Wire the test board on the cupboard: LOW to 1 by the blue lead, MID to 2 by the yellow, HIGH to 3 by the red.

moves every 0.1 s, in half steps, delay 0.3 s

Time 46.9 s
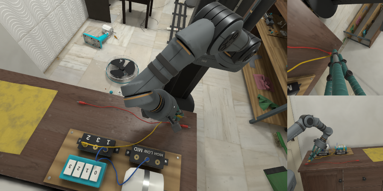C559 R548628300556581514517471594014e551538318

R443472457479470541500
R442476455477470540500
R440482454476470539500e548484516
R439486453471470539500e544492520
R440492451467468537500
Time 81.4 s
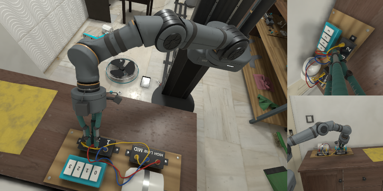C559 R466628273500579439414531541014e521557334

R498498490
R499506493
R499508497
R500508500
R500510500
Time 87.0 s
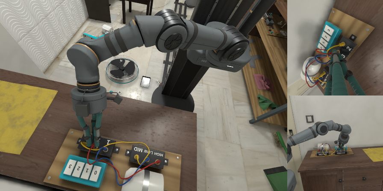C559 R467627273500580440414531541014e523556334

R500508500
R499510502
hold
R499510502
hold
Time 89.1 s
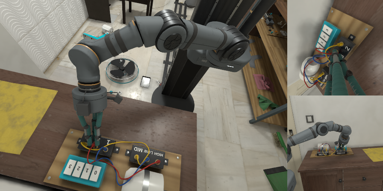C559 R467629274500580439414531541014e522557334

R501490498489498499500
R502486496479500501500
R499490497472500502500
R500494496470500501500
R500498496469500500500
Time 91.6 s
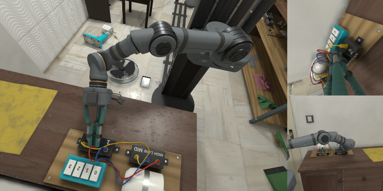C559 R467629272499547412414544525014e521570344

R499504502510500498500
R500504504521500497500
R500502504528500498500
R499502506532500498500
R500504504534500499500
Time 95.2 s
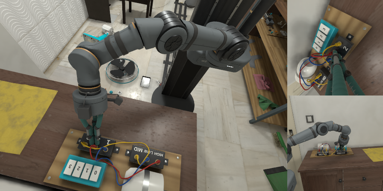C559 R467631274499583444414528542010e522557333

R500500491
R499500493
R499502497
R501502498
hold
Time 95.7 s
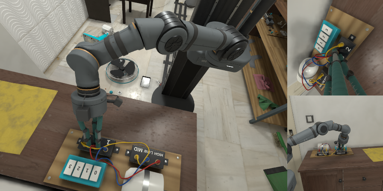C559 R467630272499583444414528543021e522556332

hold
R500500500500500500479
hold
hold
hold
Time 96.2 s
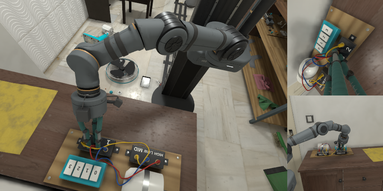C559 R467630272499583444414528543021e522557332

hold
hold
hold
hold
R501506503
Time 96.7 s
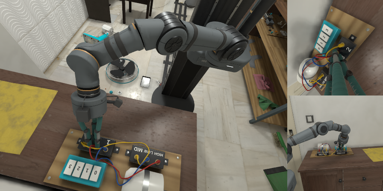C559 R467630272499583444414528543014e522557332

R503510504499500497500
R503514504
R503520504501500498500
R504524505
R504530505
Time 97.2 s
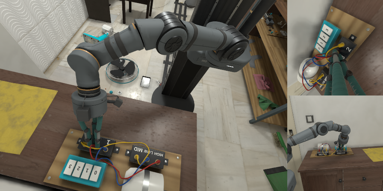C559 R467630272500582443414529542014e522557332

R504534502
R504536502
R504532502
hold
R502518501
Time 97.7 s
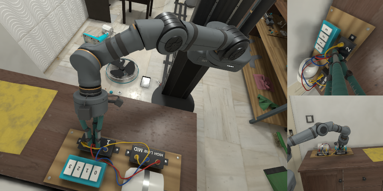C559 R467631272499581441414529542014e522558333

R500508500
R498498499
R498492499
R500490500
hold
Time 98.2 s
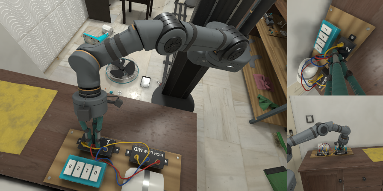C559 R467631272500582443414529542014e522558332

hold
R500490500497500501514
hold
hold
hold
hold
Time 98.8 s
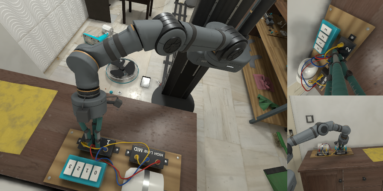C559 R467631272500582443414529543017e522557332

R500504500
R500494509503500499500
R503480521
R504464536506500501500
R505450547509500500500
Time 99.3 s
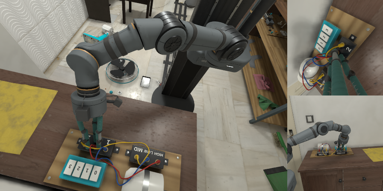C559 R467630272500582443414529542028e521556332

R507438553512500499500
R506432559516500499500
R505424556516500499500
R506420550516500499500
R507426544517500497500
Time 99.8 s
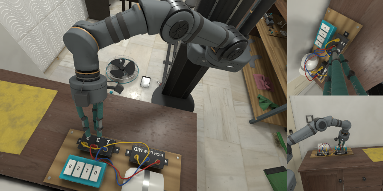C559 R468619282499586448414526544028e524547336

R506436532516500499500
R503448521512500499500
R503462513507500499500
R500480509
R501492503
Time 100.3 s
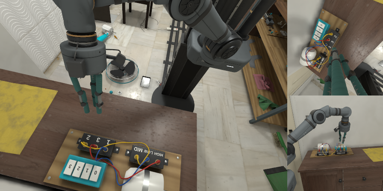C559 R469599295499592462414519548028e526534339

hold
hold
R500500500
hold
hold
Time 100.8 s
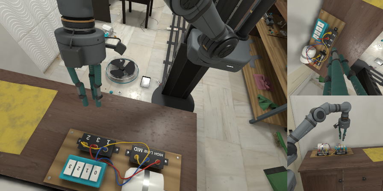C559 R469593297499594465414517549028e526532340

hold
hold
hold
hold
hold
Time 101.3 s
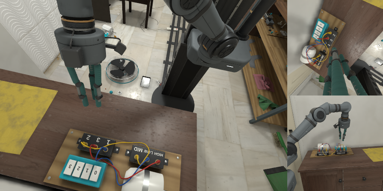C559 R469593297499593465414518548028e526532340

hold
hold
hold
hold
hold
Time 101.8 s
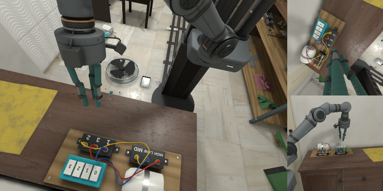C559 R469593297499593464414518548028e526532340

done
